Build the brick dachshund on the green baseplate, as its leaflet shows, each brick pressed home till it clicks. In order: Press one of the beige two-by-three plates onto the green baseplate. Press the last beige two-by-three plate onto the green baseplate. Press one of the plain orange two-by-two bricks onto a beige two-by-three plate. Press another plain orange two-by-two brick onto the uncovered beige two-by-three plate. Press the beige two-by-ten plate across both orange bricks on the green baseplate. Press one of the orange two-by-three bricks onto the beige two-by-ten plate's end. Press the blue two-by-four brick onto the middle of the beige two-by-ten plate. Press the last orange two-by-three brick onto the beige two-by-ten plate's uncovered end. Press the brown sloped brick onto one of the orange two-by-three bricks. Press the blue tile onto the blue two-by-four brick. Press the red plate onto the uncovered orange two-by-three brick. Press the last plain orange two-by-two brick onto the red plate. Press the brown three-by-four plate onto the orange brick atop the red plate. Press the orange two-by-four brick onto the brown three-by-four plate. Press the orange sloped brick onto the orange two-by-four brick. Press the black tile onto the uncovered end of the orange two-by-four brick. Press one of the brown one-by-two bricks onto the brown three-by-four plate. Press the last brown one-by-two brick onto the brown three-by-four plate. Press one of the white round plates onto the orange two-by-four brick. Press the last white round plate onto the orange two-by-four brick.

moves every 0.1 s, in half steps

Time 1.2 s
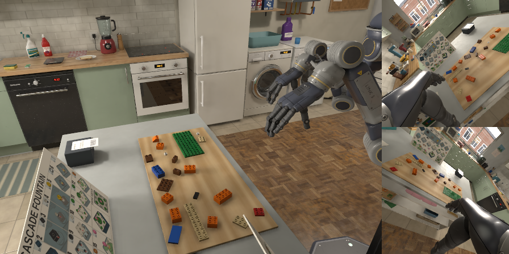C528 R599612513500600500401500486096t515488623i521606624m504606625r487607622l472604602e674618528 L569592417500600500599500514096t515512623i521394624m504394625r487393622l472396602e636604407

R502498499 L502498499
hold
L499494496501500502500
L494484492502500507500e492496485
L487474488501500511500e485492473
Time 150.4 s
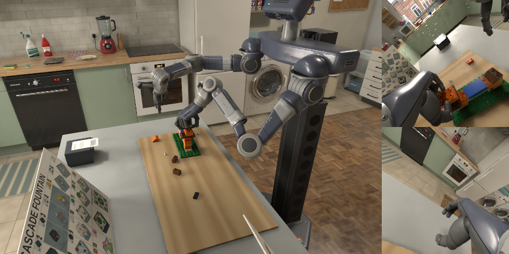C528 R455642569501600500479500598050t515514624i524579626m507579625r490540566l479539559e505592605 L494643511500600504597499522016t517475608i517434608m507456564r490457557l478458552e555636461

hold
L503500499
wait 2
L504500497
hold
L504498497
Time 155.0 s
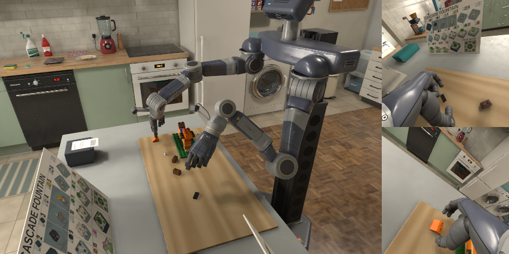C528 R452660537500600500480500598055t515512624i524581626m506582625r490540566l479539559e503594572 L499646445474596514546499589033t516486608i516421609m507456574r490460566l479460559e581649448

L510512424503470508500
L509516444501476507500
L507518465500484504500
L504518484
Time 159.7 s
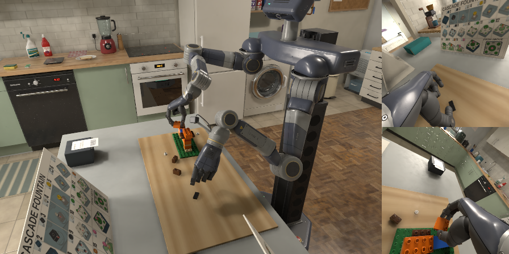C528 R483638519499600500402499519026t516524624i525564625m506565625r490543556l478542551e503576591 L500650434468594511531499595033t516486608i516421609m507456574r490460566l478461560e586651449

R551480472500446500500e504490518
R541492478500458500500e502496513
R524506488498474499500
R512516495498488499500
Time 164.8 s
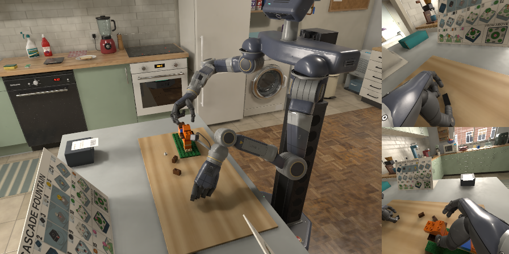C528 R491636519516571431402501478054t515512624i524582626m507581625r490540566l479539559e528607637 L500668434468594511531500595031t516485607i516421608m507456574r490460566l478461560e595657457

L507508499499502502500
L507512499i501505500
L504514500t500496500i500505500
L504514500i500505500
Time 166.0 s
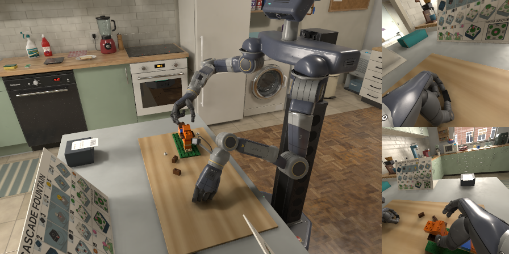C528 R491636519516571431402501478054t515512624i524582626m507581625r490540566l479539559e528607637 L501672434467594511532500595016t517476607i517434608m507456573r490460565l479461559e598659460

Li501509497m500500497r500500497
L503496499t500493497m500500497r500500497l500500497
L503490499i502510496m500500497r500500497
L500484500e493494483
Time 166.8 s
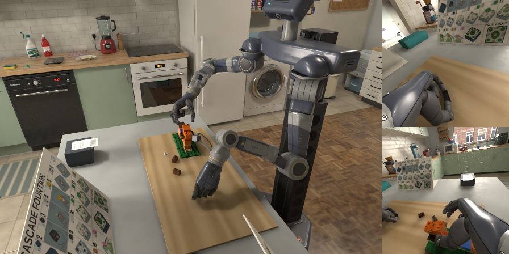C528 R491636519516571431402501478054t515512624i524582626m507581625r490540566l479539559e528607637 L501669434467594511532500595016t517475607i517434609m507456566r491460559l479460553e597658458

Lt500494497i502509496
R503500499t500504500i500496500m500496500 L501496503500502500500t499496498i501507497
R504506493t500505500i500495500m500495500 L501488516500508500500m500499498r500499499l500499499
R506514485t500505500i500495500 L499478536500516500500m500499499
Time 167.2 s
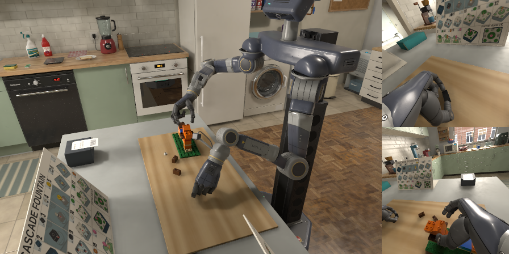C528 R491637518516571431402501478046t515516624i524578626m507577625r490540566l479539559e527607636 L501667436468594512536500593016t517475608i517434609m507455563r490459557l478459551e596658458

R506520485t500504500i500495500m500496500 L495470561500526500500r500499499l500499499
R506522489t500504500i500495500m500496500 L492464579500536500500r500499499
R503518495499500502500t500504500i500494500m500496500 L492458597500542500500
R504514497t500504500i500494500m500496500 L492454606500546500500
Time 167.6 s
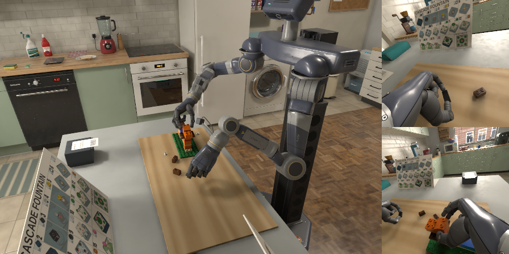C528 R492641516516571431402500478038t515520624i523572626m507573625r490540566l479539559e527612634 L499660452471594519556500583016t517475608i517434609m507455563r490458556l478458551e594657457

Rt500504500i500494500m500496500 L491454608500548500500e463482476
Rt500504500i500494500m500496500 L491454608501546498500t500494497i502509496e456476472
Rt500504500i500497500m500496500 L491454608501546498500t500493497i502510496e446472479
Rt500499500i500500499m500496500 L488454609502548501500t500492496i502511495e440470485
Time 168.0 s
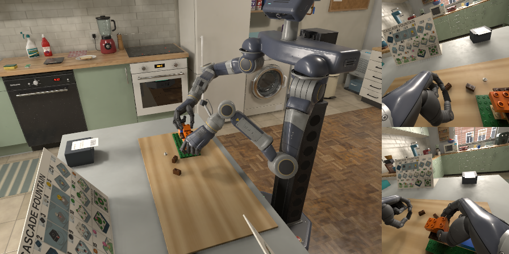C528 R492642516515571431402500478029t515523625i524567626m507568625r490540566l479539559e528613634 L497649480482594528584500554016t517475608i518434609m507455563r490458556l478458551e584652453

R503500499m500496500 L491458604502546501500t500491496i502512494e440470489
Rt500506499i500495499m500499500 L491460595500542500500t500489495i502513493e440468494
R503504499t501515497i499492499m500496498r500500498l500501498 L492466579500534500500e448470500
R503508499t502522495i499489498m499493497r500500497l501500497 L495476565502528501500e461478505
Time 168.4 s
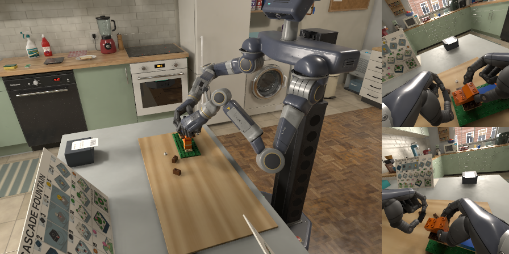C528 R492642516515571431402500478028t515523624i524566625m507566625r490540566l479539559e528613634 L495642497490594532595500530016t517475608i517434609m507455563r490458556l478458551e572646451

R502510501t501522494i498489497m499492497l501500497 L498494542502518501500t500491496i502512495r499499500
R500512500r500500497l501500497 L499508520502508501500t500494497i502508496
R501512498i498488497r500500497 Lt500495498
Rl500500498 Lt500495497
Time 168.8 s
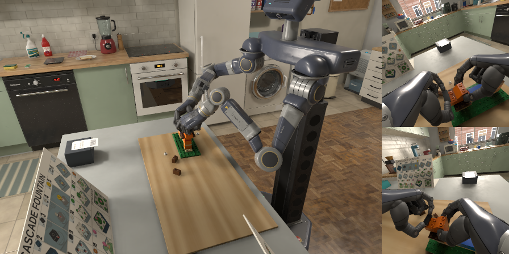C528 R492643516515570430402499478026t516525624i524566626m506566625r490540561l479539555e528614634 L495642504493594533598500521016t517476608i518434608m507455563r489457556l478458551e570645452

Rr500500497l500500498 L501500498i501507497
hold
Rr500501497l500501498
L501504498500498500500
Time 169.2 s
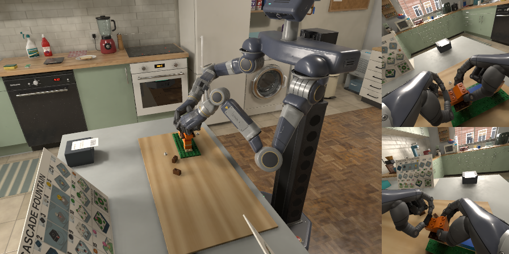C528 R492643516515570430402499478026t516525624i524566626m506566625r490540558l479540553e528614634 L495642504492594533598500522016t517475607i518434609m507455563r489457556l478458551e570645452

L502508496502494501500
Rt499520494r499501499l500501499 L502510496
L499508497
hold
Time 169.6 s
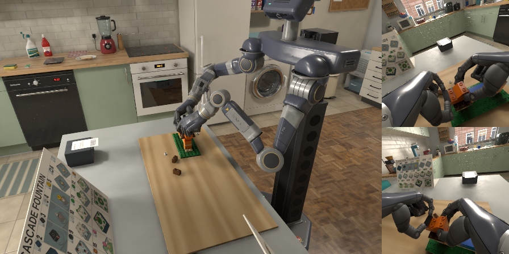C528 R492643516515570430402499478026t516525624i524566626m506566625r490541557l478541552e528614634 L495644503491594534597500524016t517475607i518434609m507455563r489457556l478458551e571646453

Rr500501499l500501499 L499502497i501508496
Lt500494497i501509496
Lt500492497i501510496
Lt500491496i501511495
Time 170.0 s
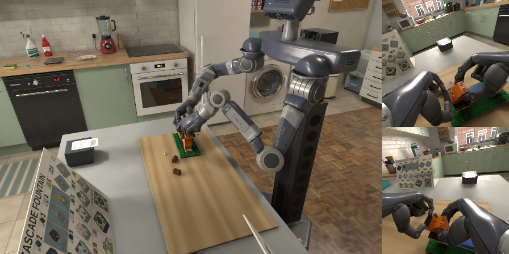C528 R492643516515570430402499478026t516525624i524566626m506566625r490542556l478542551e528614634 L495644503491594534597500524016t517476607i518434608m507455563r489457556l478458551e572647453

L499506497t500490496i502512495
Rt498520494r500501499 L499510497i502512494
L499510497
L501508498i501512495
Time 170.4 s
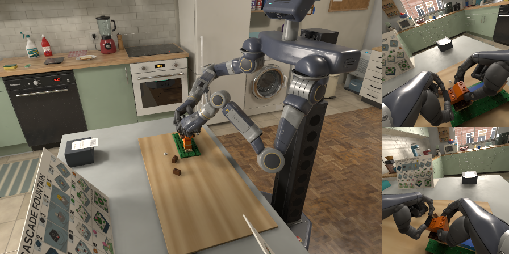C528 R492643516515570430402499478026t516525624i524566626m506566625r490543556l478542551e528614634 L495645503491594534597501524016t517476607i518434608m507455563r489457556l478458551e572647453

hold
L499508497
Rt497519495
hold
Rt498515496i499490497m500494498 Lt500493497i502509496
R500506500t499505499i500497499m500498499 L499504497t500497499i501503499
R501504498t500499500i500501500m500501500 L499502497t500501500i500499500
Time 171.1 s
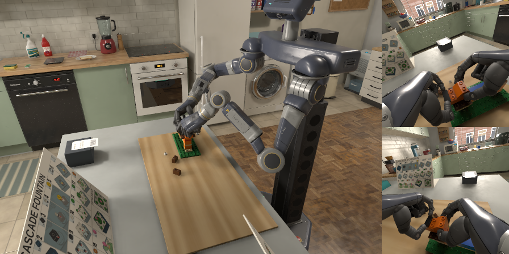C528 R492643516515570430402499478027t516525624i524566626m506566625r490543556l478542551e528614634 L495645503491594534597501524016t517476607i518434608m507455563r489457556l478458551e572647453

R501502498t500498500i500502500m500502500 L501500498t499502500i499498500
R503496499t500497500i499503500m500503500 L501496498t499504500i499496500
R503478499t500497500i500504500m500504500 L499488497496496498500t499505500i499495500
R503462506502500501500t499491500i500512500m500510500r500498504l500499504e489462508 L497478496492488498500t499509501i499489499m500501505r500502504l500502504
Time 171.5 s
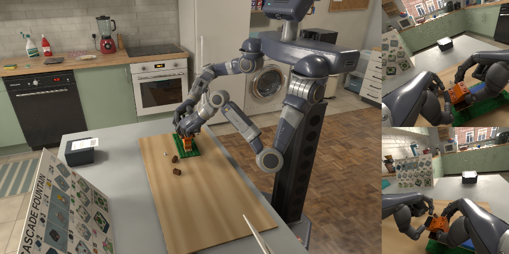C528 R492642516516571431402500478033t516522624i524569626m506569625r490543556l478542551e527613634 L494645503492594533597500524021t517479607i517431608m507455563r489457556l478458551e571646453

R504468536512498504500t499493500i500510500r500499503l500499503 L491480491488478496500t499505500i499491499m500501506r500501503l500501503
R504484570524500506500m500507500r500498507l501498506 L484488487483468493500m500500506r500502507l501502506
R507494591533500506500r500499504l500499502 L479492484478462491500m500500506r500500504l500500503
R506500600537498508500l501498503e540416545 L475494483477458488500m500501505r500500504l500500503
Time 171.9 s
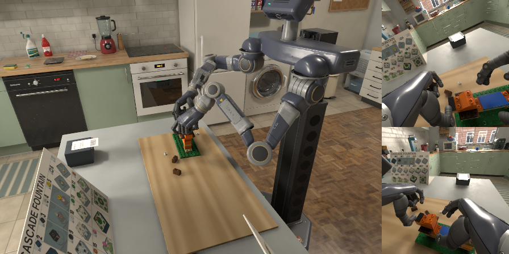C528 R492637530513581443402500478050t515514624i524579626m506579625r490541562l478540556e531599641 L490641500491598519589500546031t516485607i516421607m507456570r490459562l478460556e560639456

R505502604538498509500r500500502l501499503e546416542 L473494479478456486500m500501504r500500502l500500502
R505502602537500508500r500500502e553428537 L473496479479456484500r500500502
R506502598535500507500r500500502e552438529 L474500484481458484500e443432518
R506502593535500507500r500500502l500500501e550444521 L476504485482462482500r500500501l501500501e439392486
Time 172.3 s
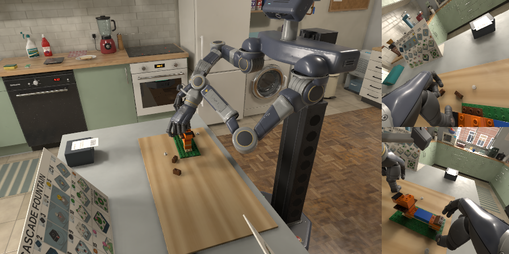C528 R492638553508594467402500478051t515514624i524580626m506579625r490540564l479539559e542583650 L484641495499600502569499572031t516485607i516421607m507457574r490459565l478460558e548627461

R507502590535500507500e548450516 L475516478483460480500r500501501e447388488
R507502587534500509500e549454514 L476530472485456481500e459416517
R505504577529500506500e543464509 L481552481489462483500r500501501l500501501e474456536
R504506565525500504500e533474506 L488568489494470486500e487492543
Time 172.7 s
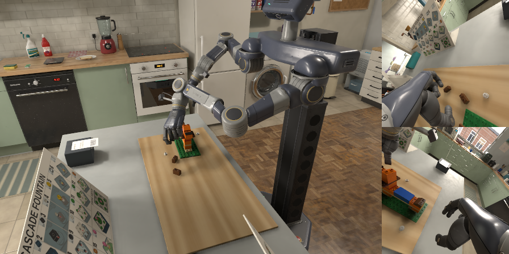C528 R493639573502600491402500478051t515514624i524580626m506579625r490540566l479539559e554573653 L480648491515599492544500590031t516485607i516421607m507457574r490460566l478460559e538609464

R505506547519500503500e521484504 L495572493497482492500e496516534
R503508529512500504500e511494501 L500566496499494497500e504524518
R503506511 L504550497l501500500
R504502502 L504534497
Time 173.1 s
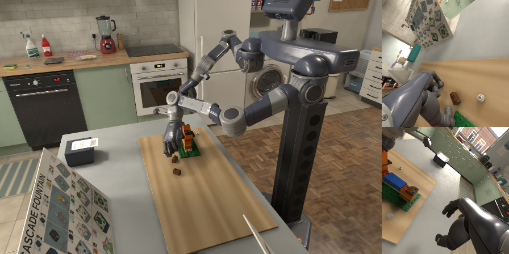C528 R493641581500600500402500478051t515514624i524580626m506579625r490540566l479539559e557571654 L479662490520598492537500593031t516485607i516421607m507457574r490460566l478461560e539613468

L503518499500500500500
hold
hold
hold
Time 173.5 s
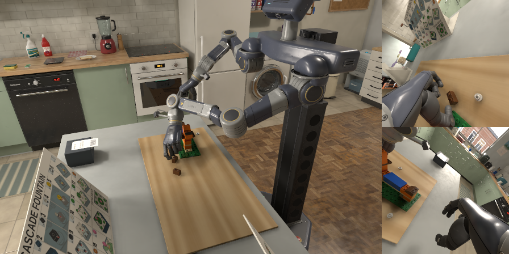C528 R493641581500600500402500478051t515514624i524580626m506579625r490540566l479539559e558571654 L479664490520598492537500593031t516485607i516421607m507457574r490460566l479461560e539614469

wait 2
L504500497
R502498496
hold
R504498497
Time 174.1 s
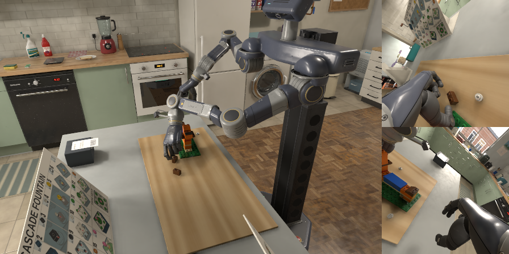C528 R493641581500600500402500478051t515514624i524580626m506579625r490540566l479539559e557571654 L479664490520598492537500593031t516485607i516421607m507457574r490460566l479461560e539614469

hold
hold
L504502500500498500500t501496499i501505500
L504508500501496503500
L504514500501496503500t501495499i501505500
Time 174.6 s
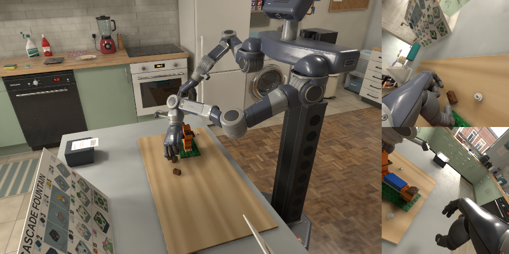C528 R493641581500600500402500478051t515514624i524580626m506579625r490540566l479539559e557571654 L479665490519598493535500593026t516482607i517425608m507457574r490460566l479461560e539615469

L503516499t500496500i500505500
L503512499t500497500i500505500
L503508499t500498500i500505500
L503504499t501498500i501505500
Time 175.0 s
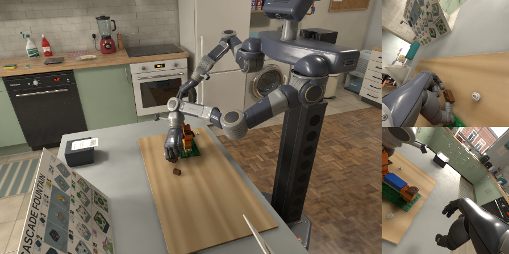C528 R493641581500600500402500478051t515514624i524580626m506579625r490540566l479539559e557571654 L479668490519598493535500594019t516478606i517431608m507457574r490460566l479461560e540616469

L503502499i501505500
Lt501497500i501505500
Lt500496500i500505500
Lt500497499i500503499r500500499l500500499
Lt500494498i501506497m500500497r500500497l500500498
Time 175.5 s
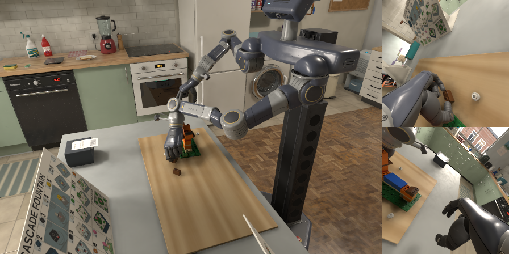C528 R493641581500600500402500478051t515514624i524580626m506579625r490540566l479539559e557571654 L479669490519598493535500594016t517476607i517434609m507457574r490460566l479461560e540616469

Lt501491496i502509495l501500497
Lm500500497r500500497
L501496498t501490496i502512495m500500497r500500497l501499497
L501490498t500490496m500500497
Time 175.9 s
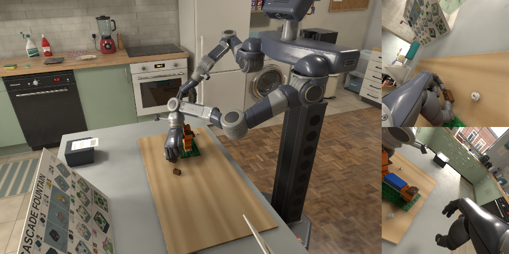C528 R493641581500600500402500478051t515514624i524580626m506579625r490540566l479539559e557571654 L479668490519598493535500594015t518475607i518434608m507457570r490460562l479461556e540616469

L503482499m500500497r500500497l500500498
L503480499m500500497r500499497l500500498
L504486497
Lm500500497r500499497l500499498
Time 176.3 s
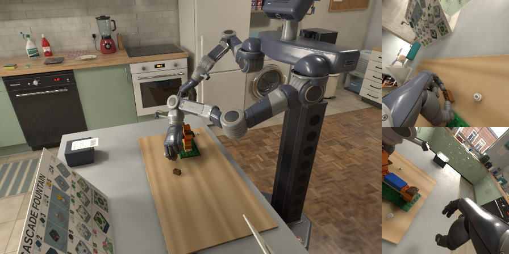C528 R493641581500600500402500478051t515514624i524580626m506579625r490540566l479539559e557571654 L479665490519598493535500594015t518475607i518434609m507457566r490460559l479460554e539615469

hold
hold
L502478501500508500500m500499498r500499499l500499499
L504454502500520500500
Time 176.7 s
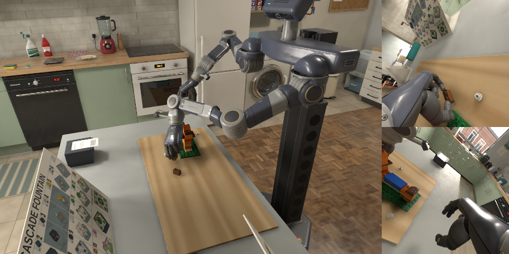C528 R493641581500600500402500478051t515514624i524580626m506579625r490540566l479539559e557571654 L479664490519598492537500593015t518475607i518434609m507456564r490459557l478459552e539614468

L505430503500532500500e497470467
L507414504500542500500r500499499l500499499
L511400510500552500500
L516396517500562500500
